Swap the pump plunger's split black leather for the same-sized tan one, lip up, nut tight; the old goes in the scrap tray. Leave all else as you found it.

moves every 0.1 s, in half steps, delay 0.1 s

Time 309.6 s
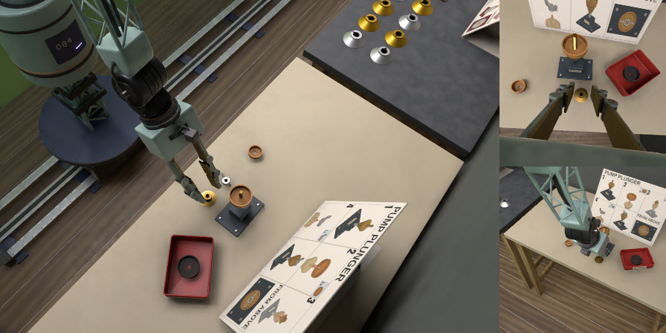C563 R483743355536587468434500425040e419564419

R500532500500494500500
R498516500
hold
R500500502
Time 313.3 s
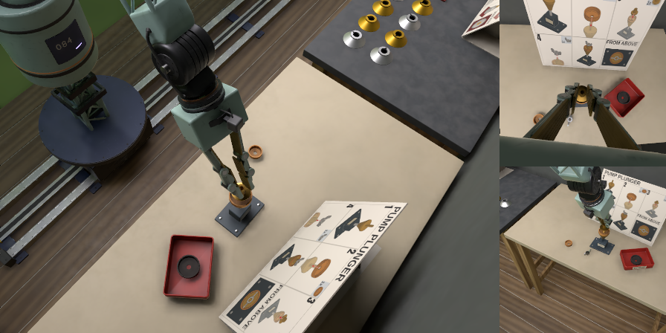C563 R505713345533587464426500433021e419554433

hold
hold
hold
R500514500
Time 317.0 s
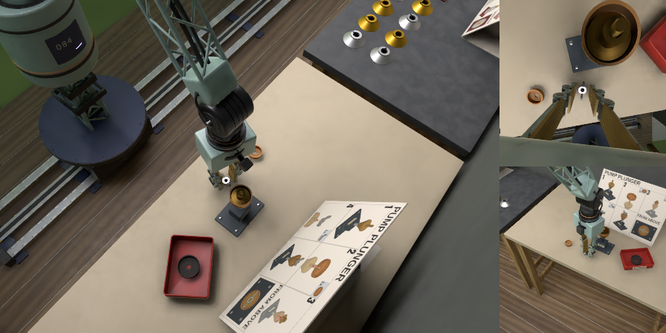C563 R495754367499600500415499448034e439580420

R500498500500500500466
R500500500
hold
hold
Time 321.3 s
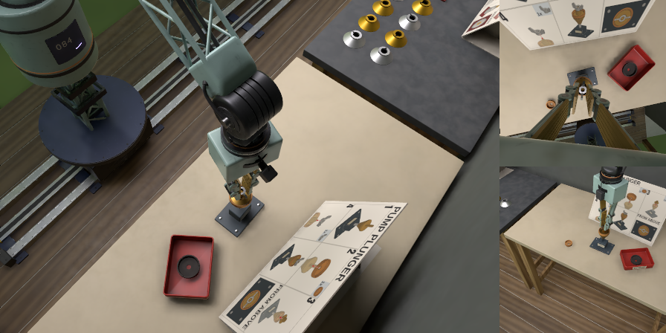C563 R505717345500600500412500452018e432576418

R498502500500556500500
R500504500500570500500
R500504500500578500500
R498504498500580500500
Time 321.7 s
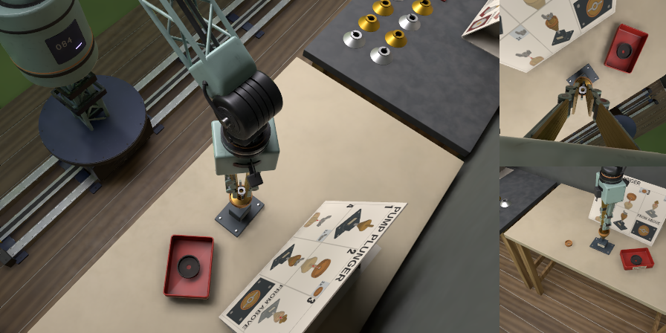C563 R505717345500600500400500495018e432576418

R498504498500580500500
R498504498500580500500
R500504500500580500500
R500504498500580500500
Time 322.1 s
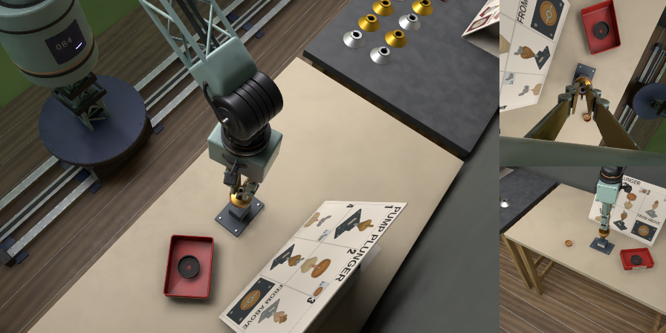C563 R506717345500600500416500554018e432576418

R498504498500580500500
R498504498500580500500
R498504498500580500500
R498504498500580500500
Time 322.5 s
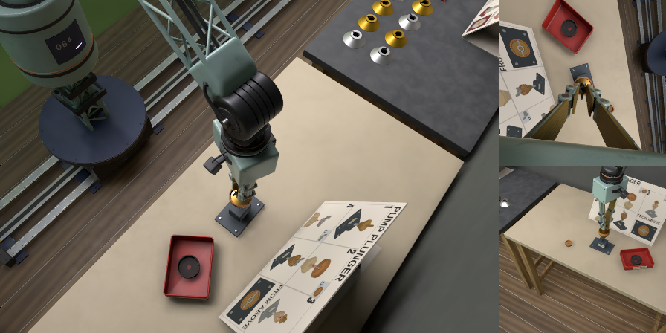C563 R506717345500600500462500592018e432576418

R498504498500580500500
R498504498500580500500
R498504498500580500500
R498504498500580500500
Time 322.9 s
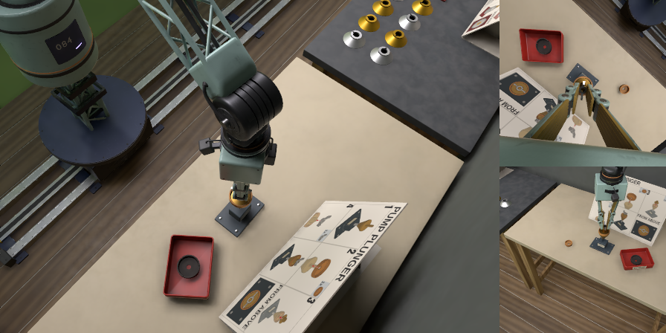C563 R506717345500600500521500598018e432576418

R498504498500578502500
R498504498500578502500
R498504498500580500500
R498504498500580500500
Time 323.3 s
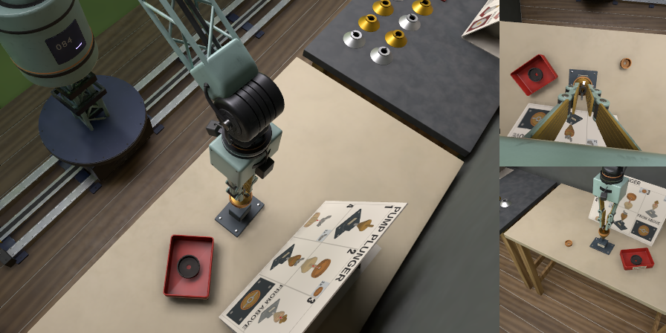C563 R506717345500600500573500568018e433576418

R498504498500580500500
R498504498500580500500
R498504498500580500500
R498502498500558502500
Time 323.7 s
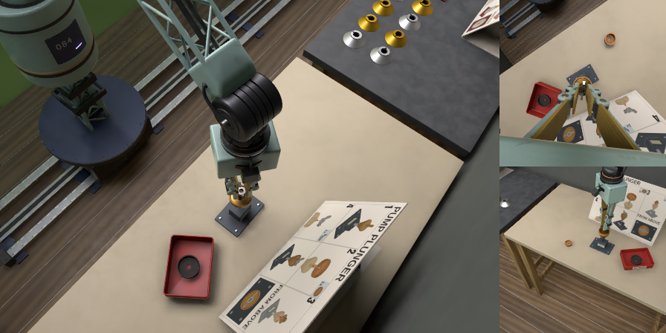C563 R505717344500600500600500507018e432576417

R498502498500526500500
hold
hold
R500500500
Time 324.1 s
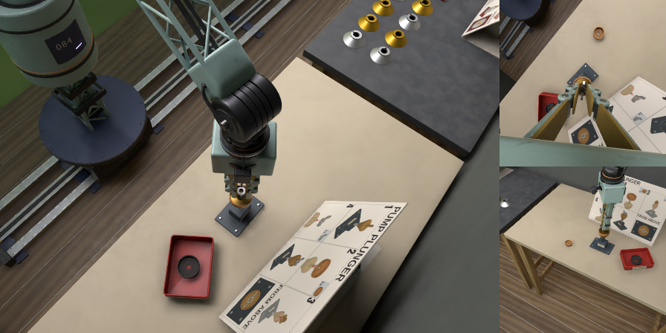C563 R505717344500600500600500495018e432576417

hold
hold
hold
R500500500500500500512
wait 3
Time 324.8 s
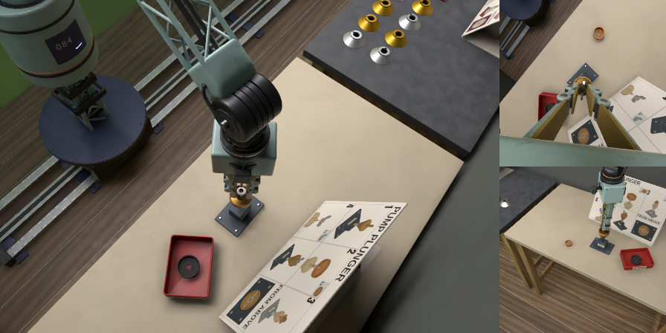C563 R505717344500600500600500495028e432576417

hold
R500490498
R498476498
R494468499
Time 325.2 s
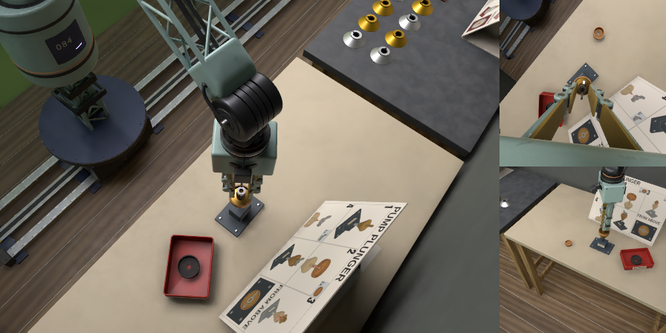C563 R505715344500600500600500495031e431575418

R492470499500500502469
R482482501500500502500
R470494501
R464506502
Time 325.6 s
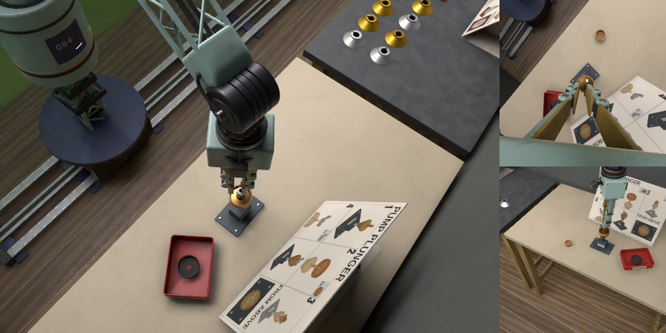C563 R501711345500600500600500495003e428571419

R468514502
R482524501
R494528501
R504524499
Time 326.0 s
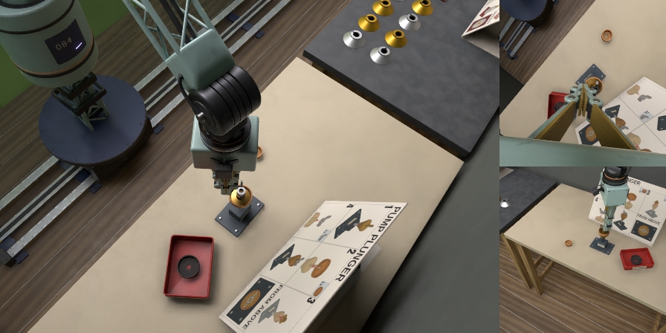C563 R497715345500600500600500495000e427571418

R507514503
R507504515500498500500
R508502531500494500500
R519498537498492500500
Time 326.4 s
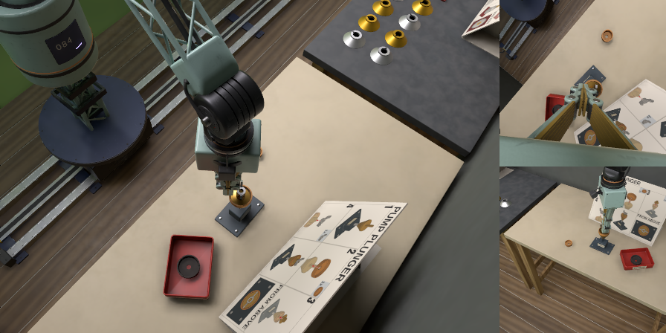C563 R498717348500600501600500497000e428571419

R534498533498492500500
R544502521500492500500
R550504505502492500500
R548502485502492500500
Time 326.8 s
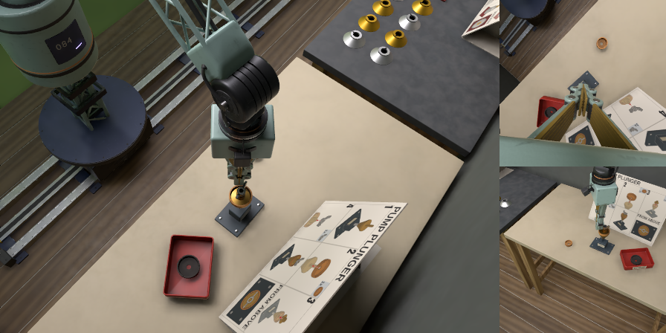C563 R505717353499600500600501503000e432571423

R537502467500492500500
R521502458500492498500
R510500452500492498500
R499500447500492498500
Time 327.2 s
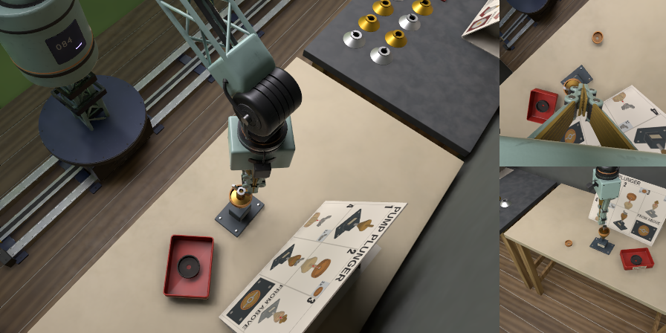C563 R512717346499600500600501509000e437579419

R491502449500492498500
R490504467
R496504489
hold
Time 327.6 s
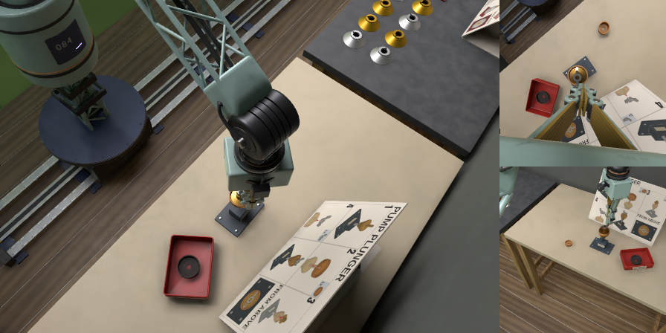C563 R511718338499600501599501513000e436584413

hold
hold
hold
hold
R502500502
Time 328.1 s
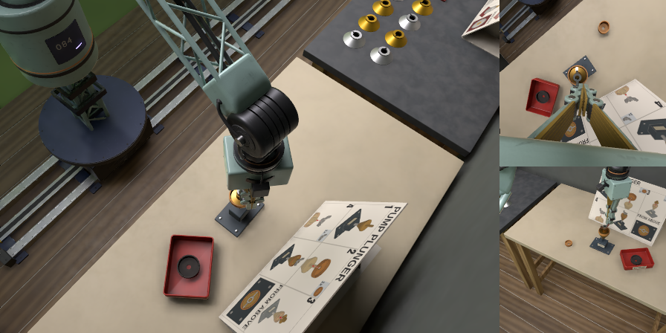C563 R511718338499600500599500513000e436584413

hold
hold
hold
R479500496500496500500
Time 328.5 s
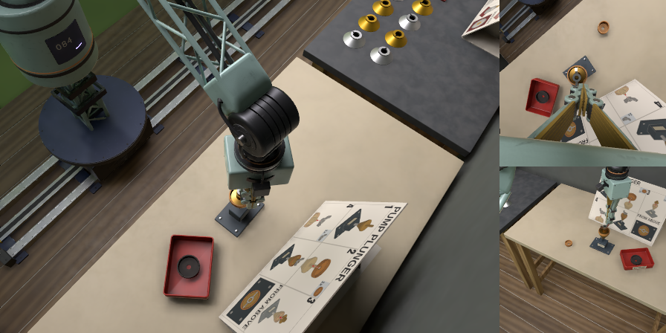C563 R511718338499600500599501513000e436584414

R456500492500492500500
R443498498500492500500
R447498509500492500500
R464498529500492500500
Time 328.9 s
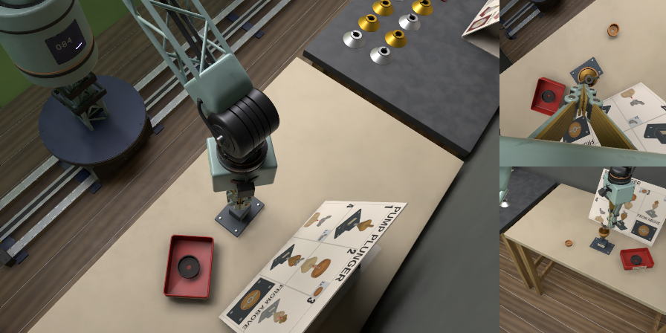C563 R502718337500600500598500518000e432579413

R479500542500492502500
R487500551501492504500
R493500552502492502500
R514498544502492502500
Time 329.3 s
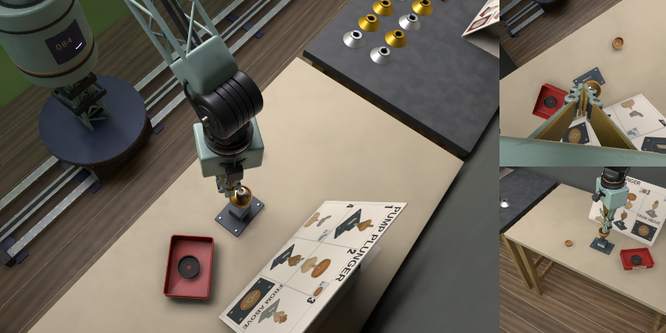C563 R498718346500600499597500524000e428571418

R535502534502492502500
R549502524502492502500
R551502513502492502500
R547502490500492502500
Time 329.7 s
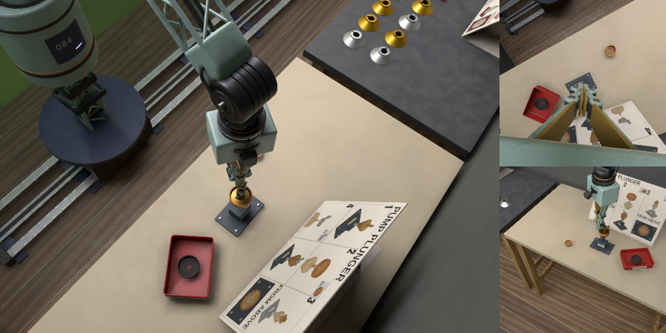C563 R505717353500600500595500530000e431571422

R537502467500492500500
R524502455500492498500
R518502452500492498500
R503502451500492498500
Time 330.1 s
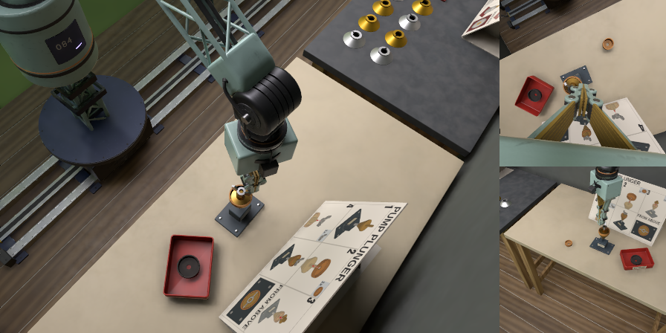C563 R513718345499600501593501536000e437581418

R489500451500492498500
R470504459497492496500
R457504473498492498500
R448498493498492498500
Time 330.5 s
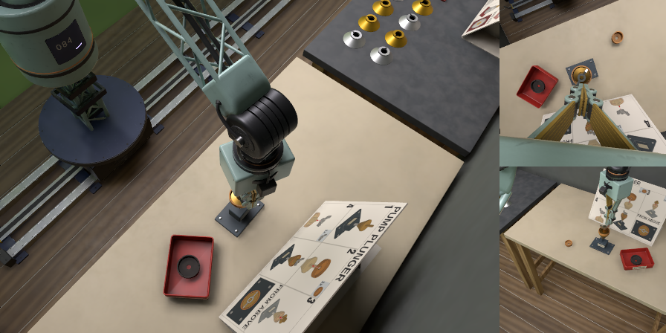C563 R508718337499600501591500542000e434583413

R449498509498492498500
R460498527500492500500
R472498537500494502500
R480500546500494502500
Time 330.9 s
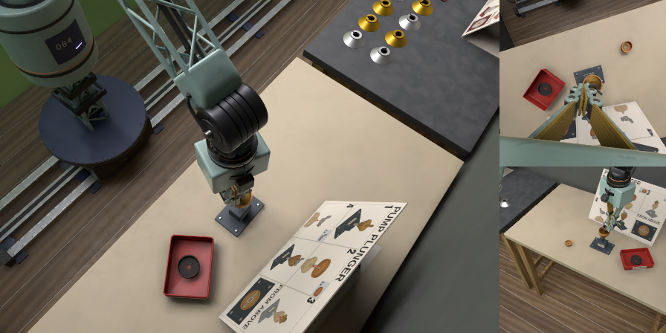C563 R500718340501600500588499547000e429576415

R489498551500492502500
R510500547500490502500
R533502539502492502500
R546502528503492504500
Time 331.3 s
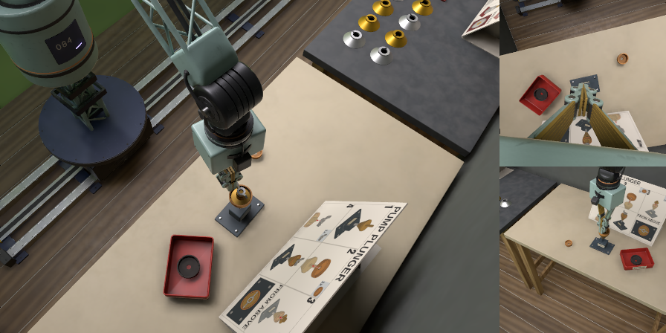C563 R500718351501600499585500552000e429570422

R549502516502492502500
R548502494502492500500
R539500469502492500500
R535502457500492498500
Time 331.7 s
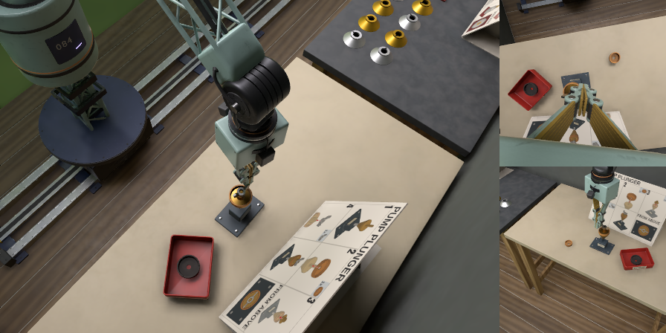C563 R509718352499600500582501557000e434574422

R529502456500492498500
R508500456500492498500
R489502451499492496500
R470504455499492496500
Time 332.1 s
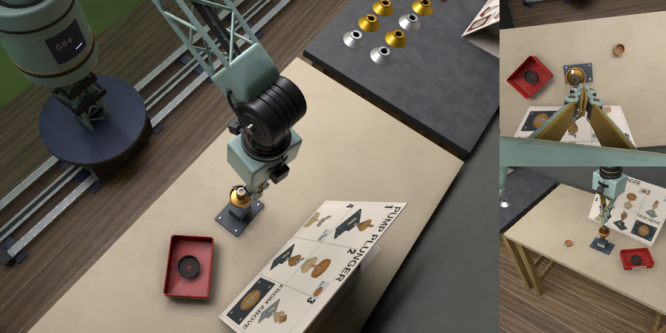C563 R513718342498600501579501562000e438582417

R461502464498492498500
R453500486498492498500
R451498509498492498500
R456498526500492500500
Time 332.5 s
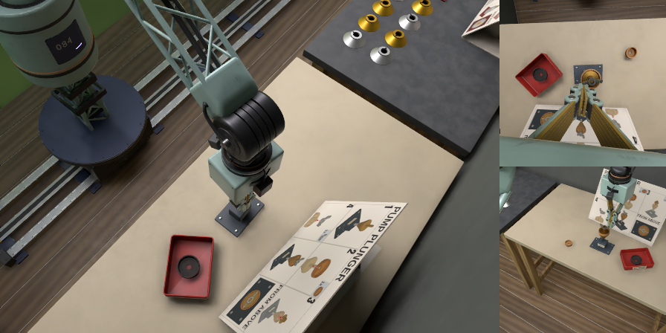C563 R504718337500600500575500566000e433581413

R464498535500492502500
R473500541500492502500
R484498548500492502500
R506502548503492504500
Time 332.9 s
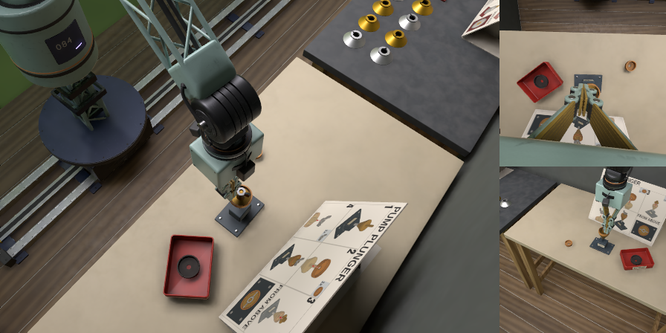C563 R497718345501600499571500571000e428572417

R528500542503492504500
R544502531502492502500
R550500520502492502500
R548502496502492502500
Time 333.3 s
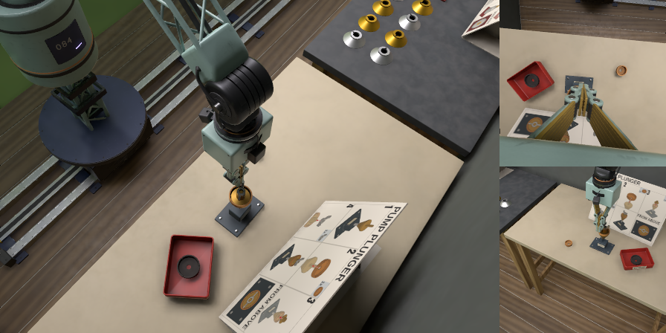C563 R504718353500600500566500575000e431571422

R542502476500492500500
R538502465500492498500
R536498465500492498500
R524486475
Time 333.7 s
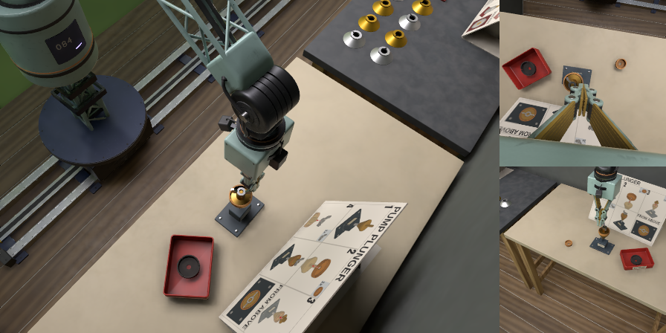C563 R513718347498600500561501579000e438580419

R511472492
R500462500
R494466499500500498540
R477480496
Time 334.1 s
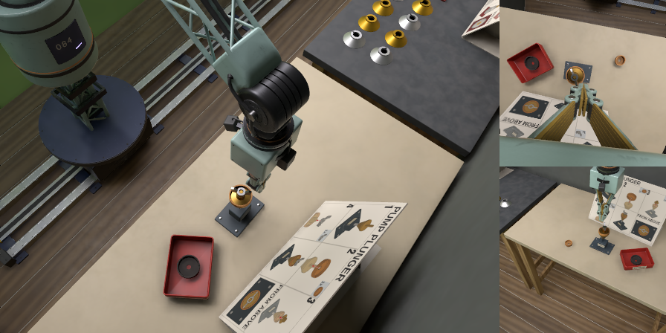C563 R514711346499600500560500580000e436578420

R460492495
R458498493
R467498496
R482500499500500500500
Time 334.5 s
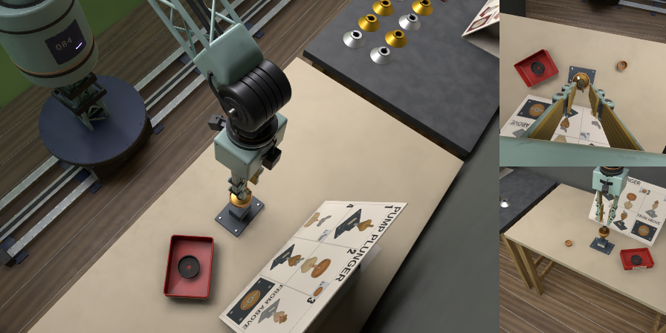C563 R506710345500600500560500580040e431573419

hold
hold
hold
R500518500500500500497
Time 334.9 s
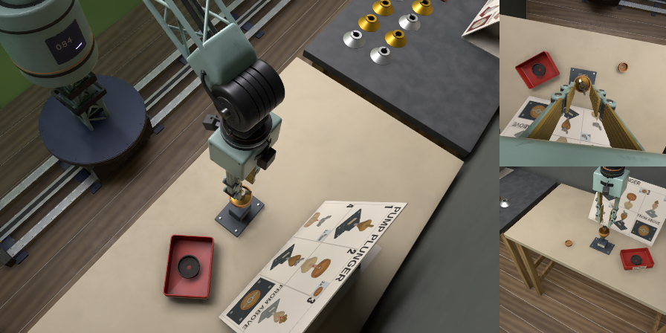C563 R505710345500600500560500580040e431573419

R500536500
R500542498
R500532500
R500516500
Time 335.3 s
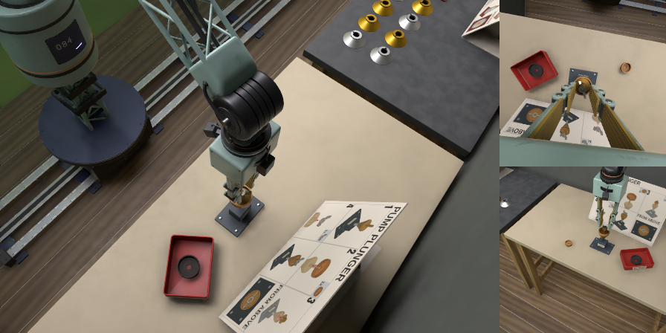C563 R505717345500600500560500580037e432576418

hold
hold
R500498500500500500463
R500500500
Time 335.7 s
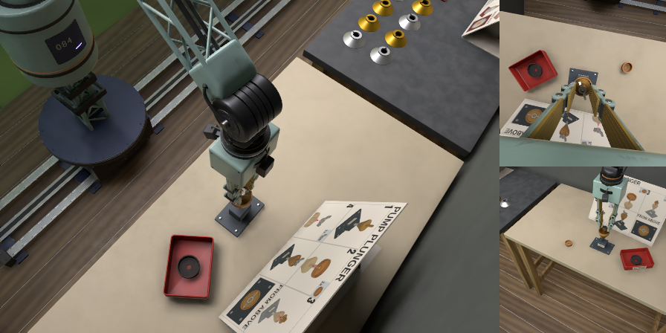C563 R505718345500600500560500580037e433576418

hold
hold
hold
hold
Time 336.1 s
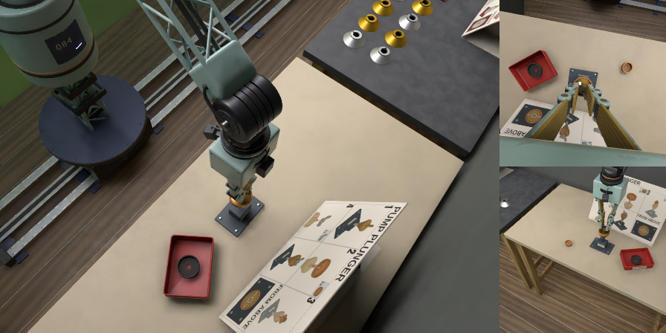C563 R505718345500600500560500580020e432576417

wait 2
R500500500500522500500
R500500500500542500500
R500500500500548500500
R500500500500548500500
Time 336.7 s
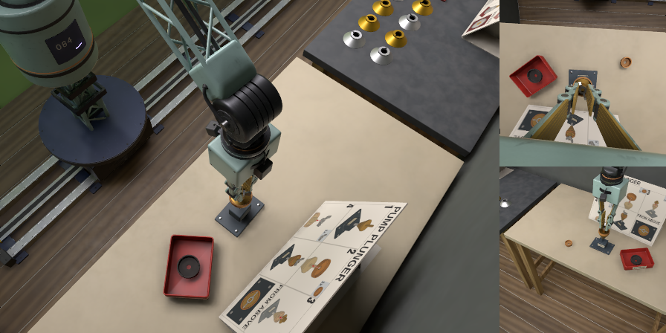C563 R505718345500600500572500569020e432576417

R500500500500550500500
R500500500500548500500
R500500500500548500500
R500500500500548502500
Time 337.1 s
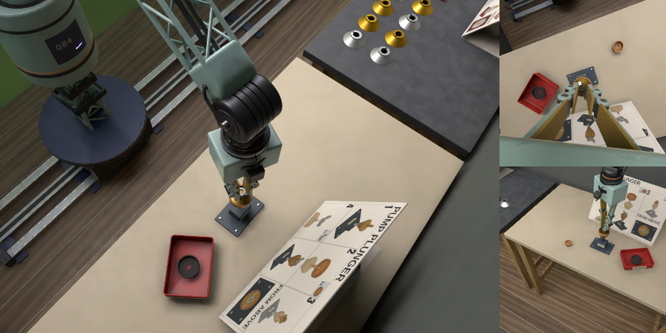C563 R505718345500600500594500533020e432576417

R500500500500548502500
R500500500500548500500
R500500500500550500500
R500500500500550500500
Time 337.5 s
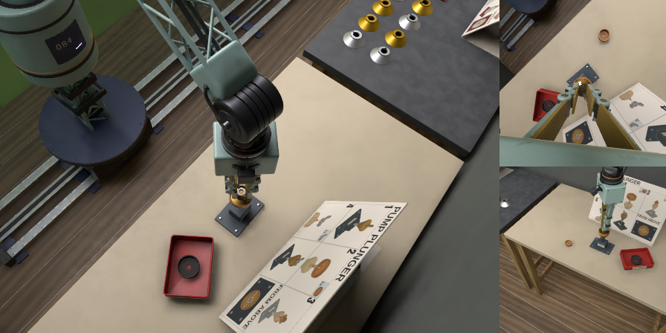C563 R505719345500600500600500501020e433577417

R500500500498548500500
R500500500498550500500
R500500500500550500500
R500500500500548500500
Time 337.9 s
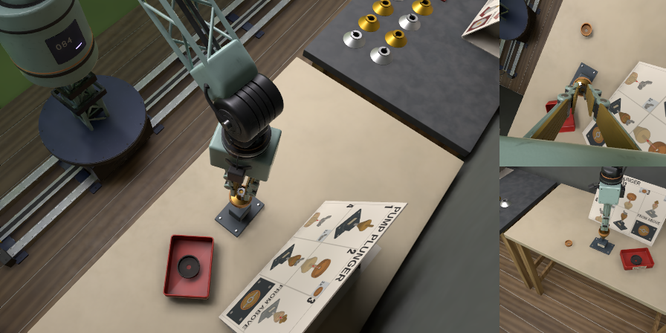C563 R506719345499600500594500465020e433576418

R500500500500540500500
R500500500500490500500
hold
hold
